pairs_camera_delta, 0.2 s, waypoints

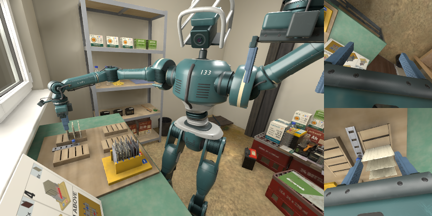R -525 90 795, -1 93 38, -50 -33 80, 77. L 243 -55 295, -5 93 36, 80 25 -54, 110. Base. Camera 1350, 5 -93 -36

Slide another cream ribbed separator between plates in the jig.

R: position x=+1 y=-19 z=-8 rotation rx=+0.0 ry=-0.1 rz=+0.1 grip=-10 | base forward=+0 left=+0 turn_left=+0.0
